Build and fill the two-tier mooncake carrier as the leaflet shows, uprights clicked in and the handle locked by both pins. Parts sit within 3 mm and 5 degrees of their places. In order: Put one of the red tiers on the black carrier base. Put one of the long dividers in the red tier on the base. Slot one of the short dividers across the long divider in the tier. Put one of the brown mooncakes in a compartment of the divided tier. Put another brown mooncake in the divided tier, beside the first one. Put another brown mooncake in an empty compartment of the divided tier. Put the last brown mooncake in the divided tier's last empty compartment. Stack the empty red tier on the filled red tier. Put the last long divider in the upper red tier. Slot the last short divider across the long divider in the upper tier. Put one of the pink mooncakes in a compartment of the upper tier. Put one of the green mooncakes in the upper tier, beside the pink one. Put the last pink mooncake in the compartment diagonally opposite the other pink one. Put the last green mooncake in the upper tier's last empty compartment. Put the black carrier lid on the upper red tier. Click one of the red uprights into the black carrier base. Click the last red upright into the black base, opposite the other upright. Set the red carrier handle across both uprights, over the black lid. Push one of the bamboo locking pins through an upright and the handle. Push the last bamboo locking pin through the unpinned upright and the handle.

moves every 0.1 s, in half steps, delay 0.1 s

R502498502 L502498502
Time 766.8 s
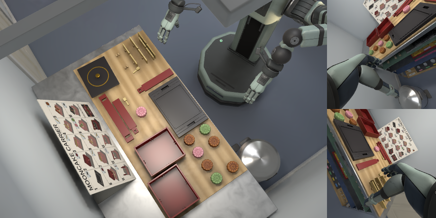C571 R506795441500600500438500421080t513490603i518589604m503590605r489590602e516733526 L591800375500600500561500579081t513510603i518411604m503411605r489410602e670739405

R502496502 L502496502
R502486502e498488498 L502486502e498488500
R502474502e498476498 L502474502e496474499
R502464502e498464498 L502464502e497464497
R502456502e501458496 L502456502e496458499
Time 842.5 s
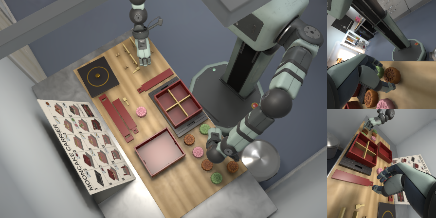C571 R481794409500600501510501400018t513524604i518555605m504555605r490556602e481739500 L551824327500600500489500401038t513496605i513426605m505463563r491466556e586725333

L503520503
L502512500
L502506500
hold
hold
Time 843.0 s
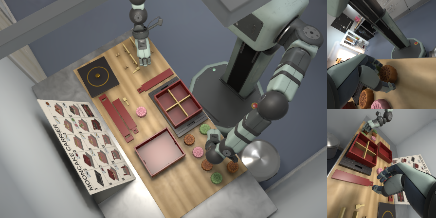C571 R481794409500600501510501400018t513524604i518555605m504555605r490556602e481739500 L551827328500600499489499401038t513496605i513427605m505463563r491466556e585728333

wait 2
Li500501500
Lt500497500i500504500
Lt500493500
Lt500491500i500504500
Lt500498500i500505500
Lt500498500
Lt500500499i500501500
Lt500494499i500504499m500500498r500500498
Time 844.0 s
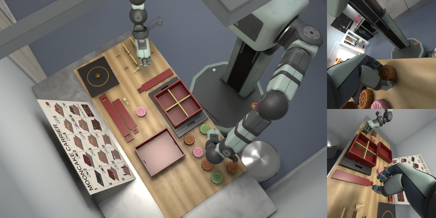C571 R481794409500600501510501400018t513524604i518555605m504555605r490556602e481739500 L551827328500600499489499401030t513490605i513432606m505463563r491466556e585728333

Lm500500497
Lt500493500i500506500r500500497
Li501506500m500500497
Lr500500498
Lm500500497r500500498
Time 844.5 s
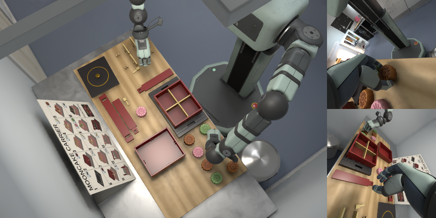C571 R481794409500600501510501400018t513524604i518555605m504555605r490556602e481739500 L551827328500600499489499401027t513488605i513433605m505463559r492466553e585728333

hold
hold
L504488501m500500499r500499498
L502476500
L492456506t501494499i500506499
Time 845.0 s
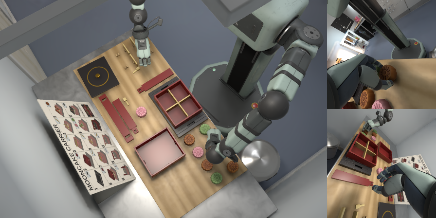C571 R481794409500600501510501400018t513524604i518555605m504555605r490556602e481739500 L551825328500600499489499401026t513487605i513434605m505463556r491465550e585726333

L480438516
L456432531
L436436547
L426446555
L422454556
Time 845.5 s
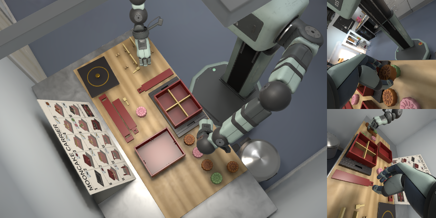C571 R481794409500600501510501400018t513524604i518555605m504555605r490556602e481739500 L538809337500600499489499401025t513487604i513435605m505463556r492465549e582717338

L417460557
L419466560502502500500
L419478560
L424494557
L448518540
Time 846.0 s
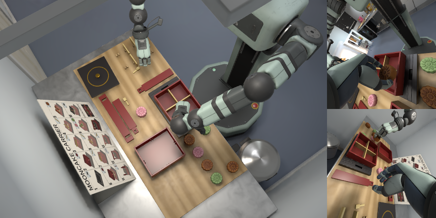C571 R481794409500600501510501400018t513524604i518555605m504555605r490556602e481739500 L515802353501600499488500401025t513486604i513435605m505463556r492465549e570721346

L477536519
L495528505
L504510501500500502500
Lt500494500i501506500
hold
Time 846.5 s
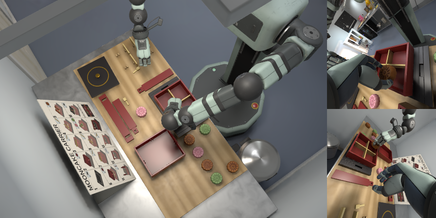C571 R481794409500600501510501400018t513524604i518555605m504555605r490556602e481739500 L512807355500600499488499401024t513486604i513435605m505463556r492465549e567726348

hold
hold
L502510498t500497500i500503500m500500501r500500501
L500524498t500498500
L502534500i500502500m500500502r500500502
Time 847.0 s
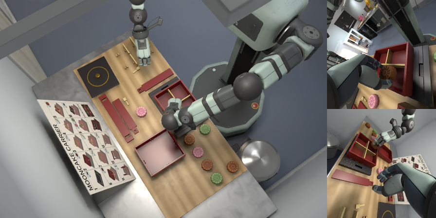C571 R481794409500600501510500400018t513524604i518555605m504555605r490556602e481739500 L511810355500600499488499401025t513486605i513435606m505463557r491465550e567729348

L504538501t500498500m500500502r500500502
L504534501t500499500m500500502r500501502
L504528501m500500502r500501502
L504520501i500501499
L504514501r500500501
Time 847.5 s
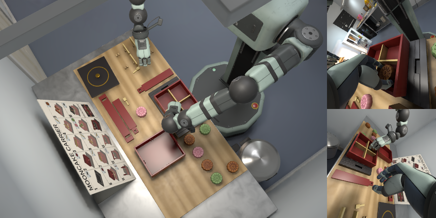C571 R481794409500600501510500400018t513524604i518555605m504555605r490556602e481739500 L511819355500600499488499401026t513487605i513435605m505463559r492466553e565735349

Lm500500501
Lt500494499i500505500
Lt500493499i500506500m500500498r500499498
hold
Lt500496499i500505499r500500499
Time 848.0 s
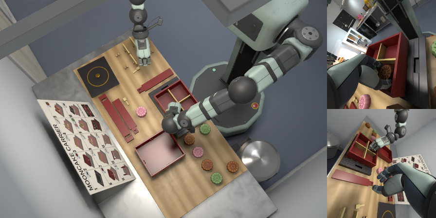C571 R481794409500600501510500400018t513524604i518555605m504555605r490556602e481739500 L511820355500600499488499401024t513486605i512435605m505463558r491465552e565736349

Lt500499500i500502500m500500501r500501501
Lt500501500i500499500m500500502
Lr500500501
Lt500501500i500499500
Lt500501500i500498500
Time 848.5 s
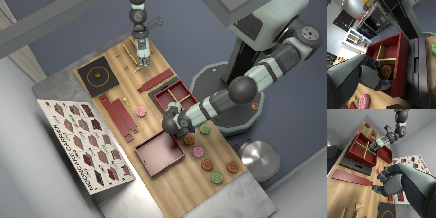C571 R481794409500600501510500400018t513524604i518555605m504555605r490556602e481739500 L511820355500600499488499401027t513488605i512433605m505463560r491466553e565736349

Lt500503500i500496500
Lt500506500i500494500m500500501r500500501
Lm500500502r500500502
Li500498500
L502500498t500503500
Lt500503500
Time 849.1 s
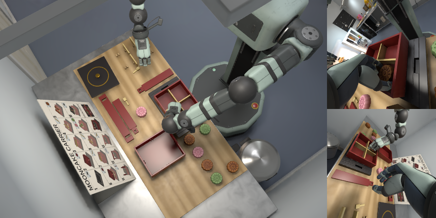C571 R481794410500600500510500400018t513524604i518555605m504555605r490556602e481739500 L511820355500600499488499401035t513493605i512427605m505463562r491466555e565736349

hold
Lt499503499
hold
Lr500500501
L504496501t498504499i500499500
L502480500t498505500
L502460498500498500500
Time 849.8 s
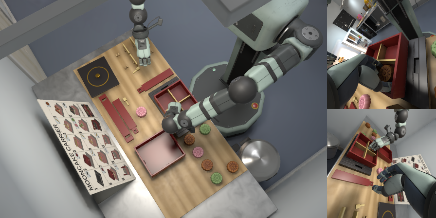C571 R481794409500600501510501400018t513524604i518555605m504555605r490556602e481739500 L511817355500600499488499401038t513496604i512427605m505463562r491466556e565735349

L506444491500486500500t497504500
L514438483500472500500t498502500
L524448464500466502500t500499500
L534464448500464500500t501498500
L540482441500464500500t501497500
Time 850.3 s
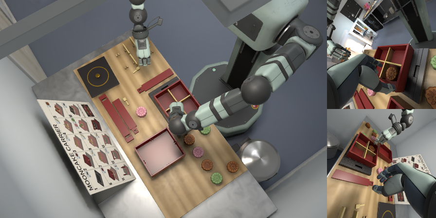C571 R481794410500600500510500400018t513524604i518555605m504555605r490556602e481739500 L515805348500600499512499401040t512497604i512427605m505463562r491466556e575722341

L539494437500462500500
L539502437500462500500
L541506437500464500500
L543512438500464500500
L540514439500464500500
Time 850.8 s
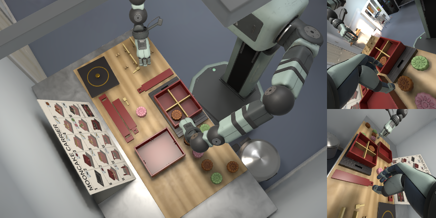C571 R481794409500600500510500400018t513524604i518555605m504555605r490556602e481739500 L526807329500600499549499413038t512496604i512427605m505463562r491466556e589720332

L540516439500462500500e549516472
L540518439500462500500e549520474
L538522441498464500500
L538524441498464500500
L537524443500464502500
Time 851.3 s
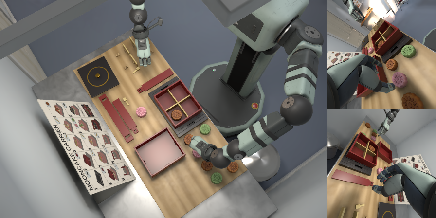C571 R481794409500600501510501400018t513524604i518555605m504555605r490556602e481739500 L535812314500600499574499432038t512496604i512427605m505463562r491466556e602724326

L537526445500464502500
L534528450500466500500
L530528459498470500500
L518518475498480500500
hold
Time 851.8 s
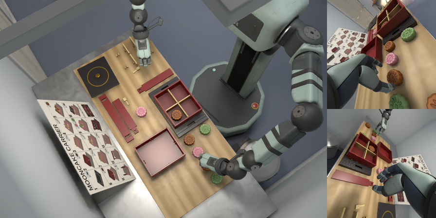C571 R481794409500600501510501400018t513524604i518555605m504555605r490556602e481739500 L543819302500600499590499456038t512496604i512427605m505463562r491466556e610729323

hold
hold
hold
hold
L500498502
L499498504
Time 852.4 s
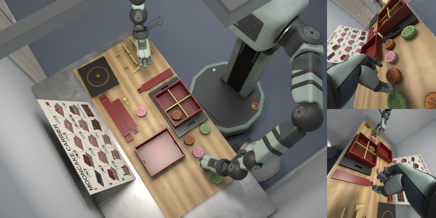C571 R481794409500600501510501400018t513524604i518555605m504555605r490556602e481739500 L543819302500600499590499456038t512496604i512427605m505463562r491466556e610729323

hold
hold
hold
L502514500
L502528500502500502500
L502530500
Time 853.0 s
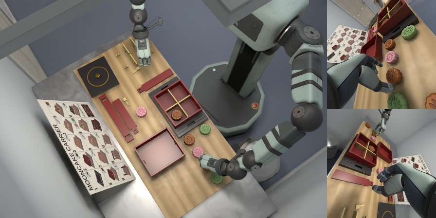C571 R481794409500600501510501400018t513524604i518555605m504555605r490556602e481739500 L542821302500600499590499456038t512496604i512427605m505463562r491466556e609732323

L502526500
L502518502
L502512502
L502506502
hold
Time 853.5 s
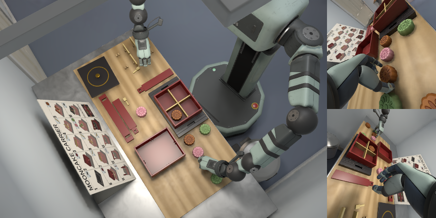C571 R481794409500600501510501400018t513524604i518555605m504555605r490556602e481739500 L542827302499600500590500456038t512496604i512427605m505463562r491466556e608735323

hold
hold
L502498500t500497500i500503500
Lt500495500i500505500
hold
Lt500496500i500505500
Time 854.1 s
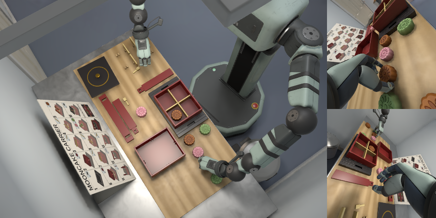C571 R481794409500600501510501400018t513524604i518555605m504555605r490556602e481739500 L542827302499600500590500456031t512491604i512432605m505463562r491466556e608735323

Lt500496500i500505500
Lt500496500
Lt501498500i501502500
Lt501494500i501505500m500500498r500500498
Lm500500497
Li500506499r500500497
Lt500494499i500507499m500500497
Lr500500498
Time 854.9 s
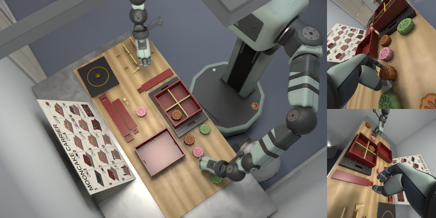C571 R481794409500600501510501400018t513524604i518555605m504555605r490556602e481739500 L542827302499600500590500456027t513489604i512435605m505463558r491466553e608735323

Lm500500498r500500498
L502494502
L502484502
L501468506m500500499r500499498
L498450518
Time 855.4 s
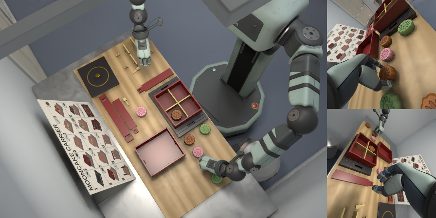C571 R481794409500600501510501400018t513524604i518555605m504555605r490556602e481739500 L542824303499600500590501456026t513488604i512435605m505463556r491466550e609733323

L492444537
L485444560e511454507
L480450580500502500500e510456508
L478456587e502460511
L478462591t500493500i501506500e493466511
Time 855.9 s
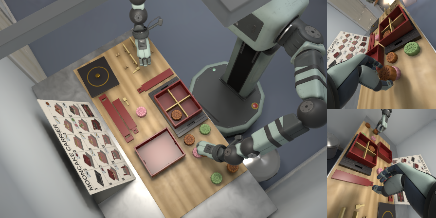C571 R481794409500600501510501400018t513524604i518555605m504555605r490556602e481739500 L538811319499600499589500455026t513488604i512436605m505463556r491465549e612720325

L475466593e489470512
L477470593e483474513
L477472593t500495500e477476513
L477476593500502500500t500497500i500504499r500500501e470480514
L477480595m500500501
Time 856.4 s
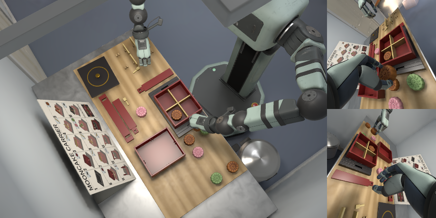C571 R481794409500600501510501400018t513524604i518555605m504555605r490556602e481739500 L531803344500600499589500455025t512487605i513436606m505463556r491465549e608712328

L477488595t500498500i500502500m500500502r500501502
L477498593m500500503r500501502
L483514574i500502500r500501502
L493532541m500500502r500500502
L501532515t500498500i500502500
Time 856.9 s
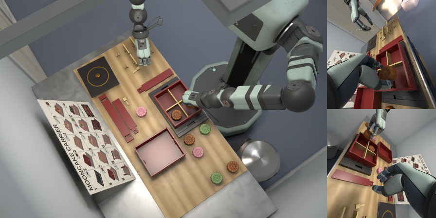C571 R481794410500600500510500400018t513524604i518555605m504555605r490556602e481739500 L526805365500600499589499455026t512488605i512435606m505463559r492466552e596711333

L503518503m500500501
Lm500500501r500500501
hold
hold
Lt501498500
